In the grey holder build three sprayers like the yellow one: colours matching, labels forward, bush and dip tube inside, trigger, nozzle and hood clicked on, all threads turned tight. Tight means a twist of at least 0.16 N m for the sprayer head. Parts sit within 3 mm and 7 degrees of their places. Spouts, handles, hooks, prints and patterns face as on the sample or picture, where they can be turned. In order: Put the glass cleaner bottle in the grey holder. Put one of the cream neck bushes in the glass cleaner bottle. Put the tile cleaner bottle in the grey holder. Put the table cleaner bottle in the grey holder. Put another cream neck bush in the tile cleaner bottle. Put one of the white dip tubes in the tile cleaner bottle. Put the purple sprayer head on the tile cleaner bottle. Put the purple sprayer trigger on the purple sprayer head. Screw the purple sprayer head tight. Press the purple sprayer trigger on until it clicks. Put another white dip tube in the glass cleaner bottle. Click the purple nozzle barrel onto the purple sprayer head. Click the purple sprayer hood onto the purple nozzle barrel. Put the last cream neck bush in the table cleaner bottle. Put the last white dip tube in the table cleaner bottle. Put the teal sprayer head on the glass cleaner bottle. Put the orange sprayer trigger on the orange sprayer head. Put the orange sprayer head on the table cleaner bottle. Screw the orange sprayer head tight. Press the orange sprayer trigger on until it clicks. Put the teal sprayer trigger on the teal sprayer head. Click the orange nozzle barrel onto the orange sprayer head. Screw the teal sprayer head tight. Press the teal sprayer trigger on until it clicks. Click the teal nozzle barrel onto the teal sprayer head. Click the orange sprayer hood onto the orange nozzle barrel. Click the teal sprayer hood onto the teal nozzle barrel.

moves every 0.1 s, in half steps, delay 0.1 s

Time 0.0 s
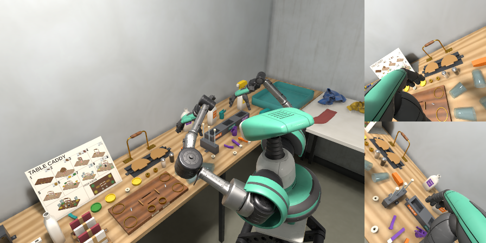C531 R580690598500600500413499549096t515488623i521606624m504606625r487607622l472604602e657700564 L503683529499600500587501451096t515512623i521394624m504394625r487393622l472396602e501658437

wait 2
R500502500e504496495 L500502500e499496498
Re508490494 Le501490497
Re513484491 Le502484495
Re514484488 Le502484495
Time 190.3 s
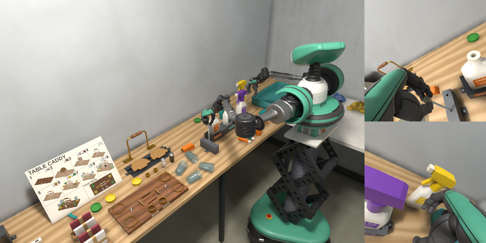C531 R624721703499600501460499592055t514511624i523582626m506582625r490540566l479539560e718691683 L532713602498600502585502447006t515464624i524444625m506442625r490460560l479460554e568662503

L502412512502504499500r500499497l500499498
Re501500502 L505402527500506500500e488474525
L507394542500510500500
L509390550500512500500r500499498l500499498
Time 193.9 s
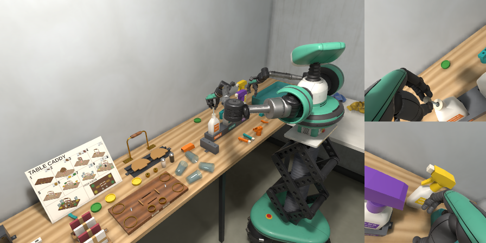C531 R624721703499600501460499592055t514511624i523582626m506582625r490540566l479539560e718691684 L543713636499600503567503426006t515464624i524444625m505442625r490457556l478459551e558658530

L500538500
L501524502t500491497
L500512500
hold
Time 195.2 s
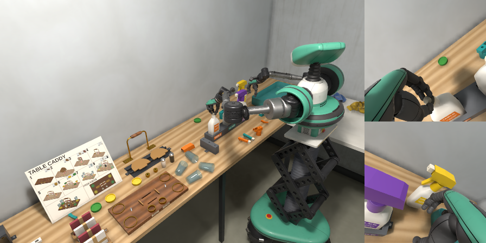C531 R624721703499600501460499592055t514511624i523582626m506582625r490540566l479539560e718691684 L543719636499600504567503426011t515467624i524441625m505440625r490457556l478459551e558660531

Lt500513500i500485500m500486500r500501503
Lt500517500i500482500m501483500r500502507l501502506
Lt500515500i500485500m501486500r500500504l500501504
Lm501492500r500500504l500500502
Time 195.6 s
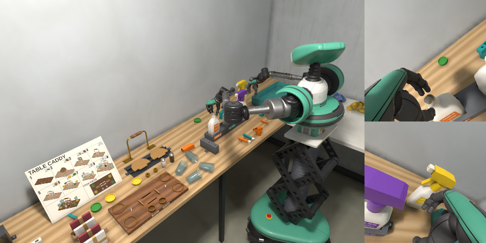C531 R624721703499600501460499592055t514511624i523582626m506582625r490540566l479539560e718691684 L543719636499600503567503426042t515481625i524424625m506423625r490459561l478460555e558660531

Lr500500502l500500502
Lr500500502
Lr500500502
Lr500500502l501500502
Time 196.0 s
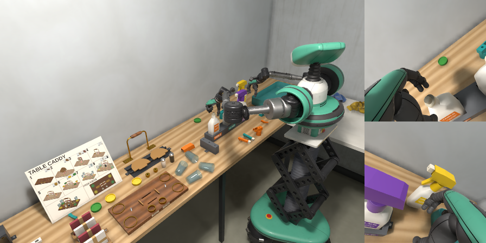C531 R624721703499600501460499592055t514511624i523582626m506582625r490540566l479539560e718691684 L543719636499600503567503426055t515488624i524418625m507418625r490459564l478461558e558660531

Lr500501501
L499488498r500501501
L498468496500498500500
L484468479499490498500
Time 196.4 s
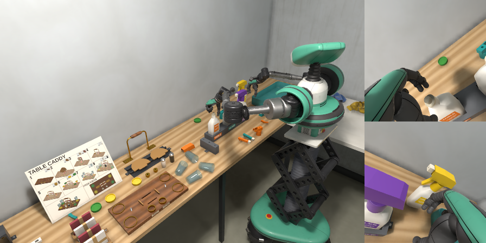C531 R624721703499600501460499592055t514511624i523582626m506582625r490540566l479539560e718691684 L543717635499600504567503426055t515488624i524418625m507418625r490460566l479461560e558660530

L461490448498478496500
L441514423494466494500e509502450
L430526408494460494500e512504450
L427532405494458494500e513508452
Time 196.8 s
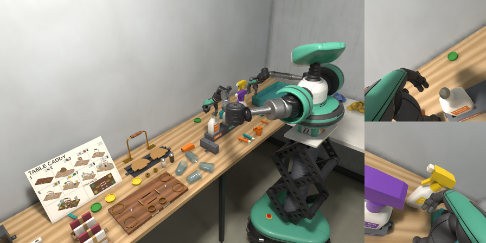C531 R624721703499600501460499592055t514511624i523582626m506582625r490540566l479539560e718691684 L534716624502600502580500439055t515488624i524418625m507418625r490460566l479461560e560660521

L426532404494456494500e514508454
L426532404495456491500
L426530404496458493500
L426532404496458493500
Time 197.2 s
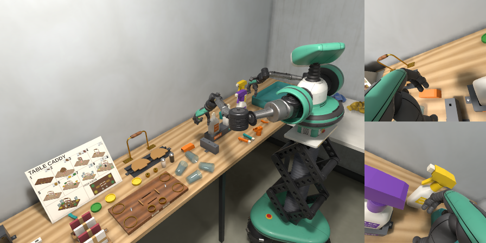C531 R624721703499600501460499592055t514511624i523582626m506582625r490540566l479539560e718692684 L519723603507600500594493467055t515488624i524418625m507418625r490460566l479461560e563662512

L426532404496458493500
L426532404498456492500
L426530404498458492500
L428530407498458492500
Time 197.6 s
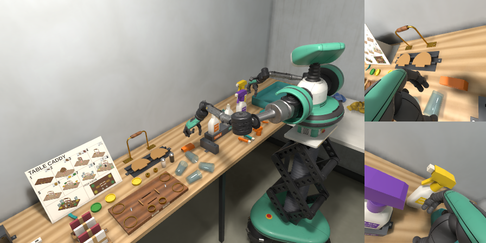C531 R624721703499600501460499592055t514511624i523582626m506582625r490540566l479539560e718692684 L501731580514599502599486502055t515488624i524418625m507418625r490460566l479461560e565664508

L432528412499462494500
L444524426500468496500e497496504
L460516447500476496500
L475506470499486498500
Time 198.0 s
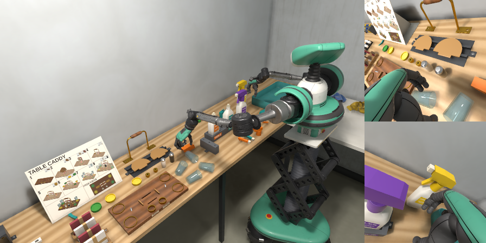C531 R624721703499600501460499592055t514511624i523582626m506582625r490540566l479539560e718692684 L490736565518598506595481523055t515488624i524418625m507418625r490460566l479461560e564664509

L491504487500494500500
hold
hold
hold
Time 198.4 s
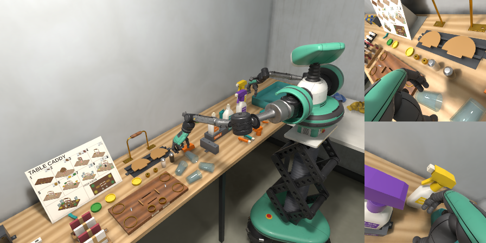C531 R624721703499600501460499592055t514511624i523582626m506582625r490540566l479539560e718692684 L488736563518598507594481527055t515488624i524418625m507418625r490460566l479461560e564664509

B499500495
B498499486
B498498476
B497498466
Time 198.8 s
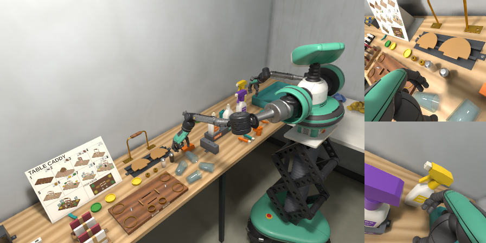C531 R631721705499600501465499594055t514511624i523582626m506582625r490540566l479539560e723692682 L489736572518598506595481523055t515488624i524418625m507418625r490460566l479461560e563664513

B495498457
B494497448
B493496441
B493496434
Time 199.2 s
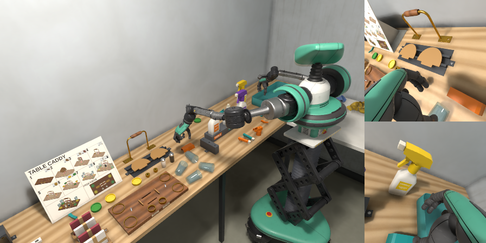C531 R651721709500600501478499597055t514511624i523582626m506582625r490540566l479539560e740692673 L492736596519598504598481510055t515488624i524418625m507418625r490460566l479461560e557664529

B492496428
B491496423
B491496420
B491496418
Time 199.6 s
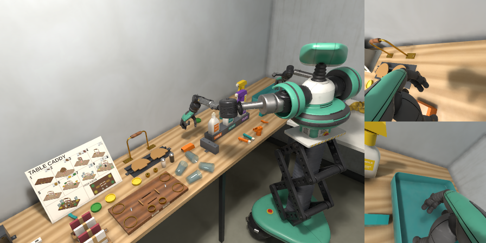C531 R685721709500600501500499600055t514511624i523582626m506582625r490540566l479539560e764692655 L505736634519598499597481488055t515488624i524418625m507418625r490460566l479461560e554664555

B491496417
B490496417
B491496419
B491496422
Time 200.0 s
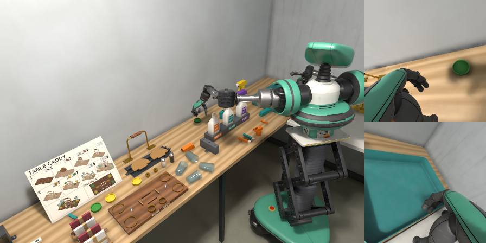C531 R721721701500600501524499597055t514511624i523582626m506582625r490540566l479539560e785692629 L529736672519598495592481465055t515488624i524418625m507418625r490460566l479461560e557664583

B492496426
B492496432
B493496439
B494497446
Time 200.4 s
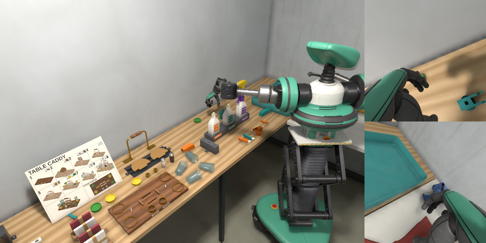C531 R750721688500600501543499590055t514511624i523582626m506582625r490540566l479539560e797692604 L555736698517598491583481447055t515488624i524418625m507418625r490460566l479461560e565664605

B495498454
B496498463
B497498473
B499499483
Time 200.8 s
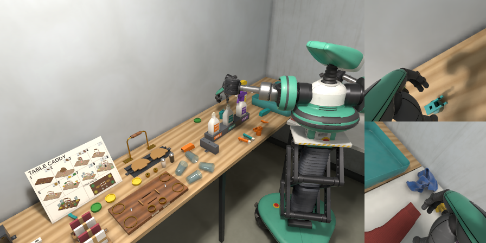C531 R764721678500600501553499585055t514511624i523582626m506582625r490540566l479539560e802692589 L572736710516598489576481438055t515488624i524418625m507418625r490460566l479461560e571664617

hold
hold
hold
hold
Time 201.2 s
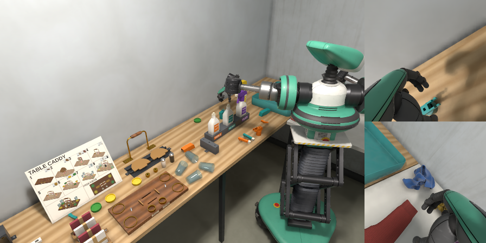C531 R765721677500600501554499584055t514511624i523582626m506582625r490540566l479539560e802692588 L574736711516598489575481437055t515488624i524418625m507418625r490460566l479461560e571664618

hold
hold
L488510491
L475524479
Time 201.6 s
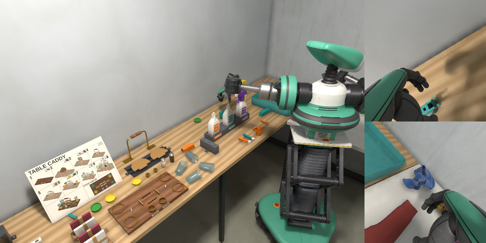C531 R765721677500600501554499584055t514511624i523582626m506582625r490540566l479539560e802692588 L573737711516598489575481437055t515488624i524418625m507418625r490460566l479461560e571664618

L462536471500498500500
L457542466499498503500
L461536469499498503500
L474526477
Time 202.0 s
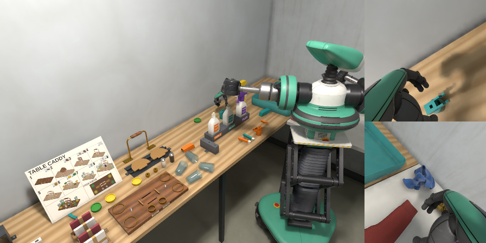C531 R765721677500600501554499584055t514511624i523582626m506582625r490540566l479539560e802692588 L565745704515598489576481438055t515488624i524418625m507418625r490460566l479461560e569666613

L484512488500498500500
L495504496
hold
hold
L504514498t500495500i500505500m500505500
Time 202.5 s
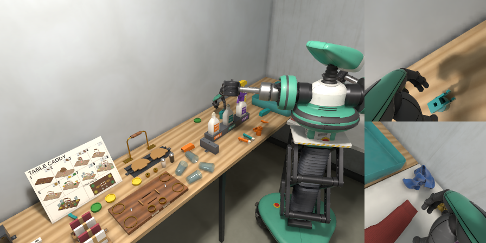C531 R765721677500600501554499584055t514511624i523582626m506582625r490540566l479539560e802692588 L563747703515598489577481439055t515488624i524418625m507418625r490460566l479461560e568666612

L504530495
L504538495t500495500i500505500
L507538496t500496500i500505500m500504500
L507534496t500496500m500504500
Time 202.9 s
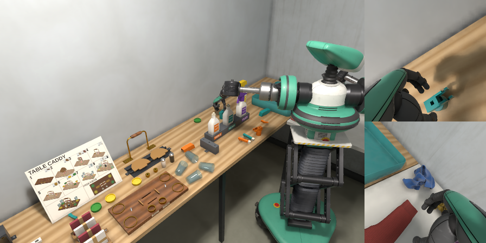C531 R765721677500600501554499584055t514511624i523582626m506582625r490540566l479539560e802692588 L564754702515598489577481439044t515483624i524424625m507423625r490460566l479461560e569667614

L504528495t500496500i500504500m500504500
Lt500496500i500504500m500504500
L499504498t500496500i500504500m500504500
L500500500t500496500i500504500m500504500
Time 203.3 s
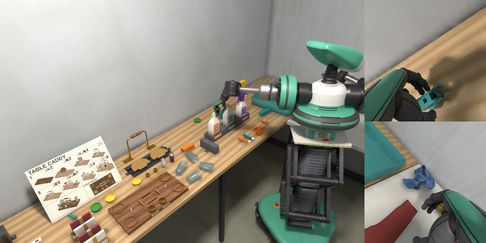C531 R765721677500600501554499584055t514511624i523582626m506582625r490540566l479539560e802692588 L565758702515598489577481439034t515478625i524429625m507429625r490460566l479461560e570668615

Lt500496500i500504501m500504501
Lt500495500i500504501m500504501
Lt500495500i500505500m500505500
Lt500495500i500502500m500506500
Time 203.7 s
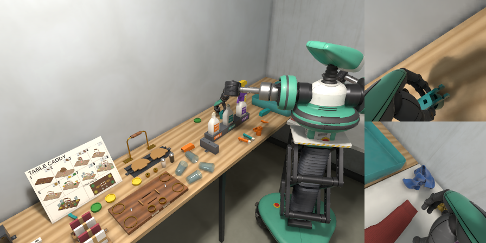C531 R765721677500600501554499584055t514511624i523582626m506582625r490540566l479539560e802692588 L565758702515598489577481439026t515474625i524433626m507433626r490460566l479461560e570668615

Lt500499499i500502499m500501499
Lt500492498i499505499m500504498r500500499l500500499
Lt501487496i499507498m499506497r500500497l500500497
Lt501487497l501500497
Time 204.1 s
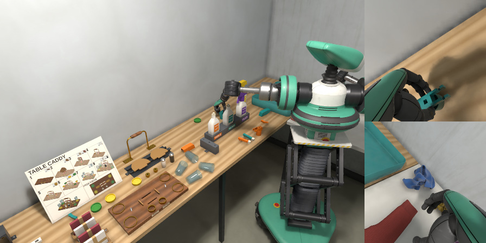C531 R765721677500600501554499584055t514511624i523582626m506582625r490540566l479539560e802692588 L565758702515598489577481439023t515473624i524436625m507434625r490460566l479461559e570668615

Lm499507497r500500497
Lt501488497m500508497r500500497l501499498
Ll500500498
Lt501488497i499505499r500500497l500500498
